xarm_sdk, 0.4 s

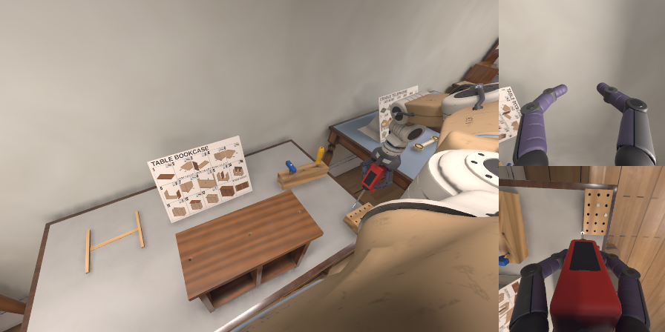R 161 -730 260, 2 3 -100, -98 21 -1, 34, tips 0 -24 145, 0 27 146. L 510 130 723, 97 -24 -1, 1 1 100, 47, tips 0 32 146, 0 -31 146. Base. Head -40 44. Camera 76 -57 822, 55 -46 -70, -64 -77 0
right.set_servo_cartesian([161.3, -729.9, 260.2, -179.4, 1.8, -102.0])
right.set_gripper_position(232)
right.move_thumb(0.0, -24.0, 145.3)
right.move_index(0.0, 26.9, 145.8)
left.set_servo_cartesian([509.7, 129.9, 722.7, 90.6, 0.9, 76.2])
left.set_gripper_position(314)
left.move_thumb(0.0, 32.0, 146.2)
left.move_index(0.0, -31.2, 146.5)
base.move(0.0, 0.0, 0.0)
head.move(-40.0, 44.0)

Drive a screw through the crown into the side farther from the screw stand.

right.set_servo_cartesian([235.7, -688.7, 267.1, -176.8, 5.9, -102.3])
right.set_gripper_position(133)
right.move_thumb(0.0, 15.4, 122.6)
right.move_index(0.0, -28.5, 108.5)
left.set_servo_cartesian([510.5, 130.1, 722.4, 90.6, 1.0, 76.2])
left.set_gripper_position(313)
left.move_thumb(0.0, 32.4, 146.3)
left.move_index(0.0, -31.4, 146.5)
head.move(-39.9, 44.0)
